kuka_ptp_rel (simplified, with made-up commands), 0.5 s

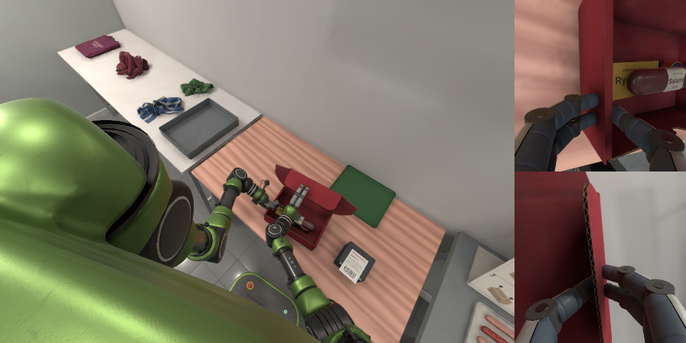R joints -54 9 58 -85 -52 106, 546 92 238, 92 -3 38, -38 1 93, 0, tips 0 -6 145, 12 9 146, -12 9 146. L joints 22 4 68 61 -99 53, 462 202 76, 17 -44 -88, -12 -90 42, 7, tips 0 14 145, 12 -10 146, -12 -10 147. Torso joints 812. Base. Camera 91 39 1005, 46 30 -84, 54 -84 0

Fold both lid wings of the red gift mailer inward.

R: PTP_REL {A1 -0.80, A2 -4.33, A3 12.61, A4 13.59, A5 -0.91, A6 -14.64}
R: GRIP(3.4)
R: SET_thumb({thumb_x 0.0, thumb_y -17.1, thumb_z 7.9})
R: SET_index({index_x 0.0, index_y 14.6, index_z 5.1})
R: SET_middle({middle_x 0.0, middle_y 17.1, middle_z 6.3})
L: PTP_REL {A1 0.01, A2 -0.09, A3 0.14, A4 0.00, A5 -0.02, A6 0.01}
L: GRIP(0.0)
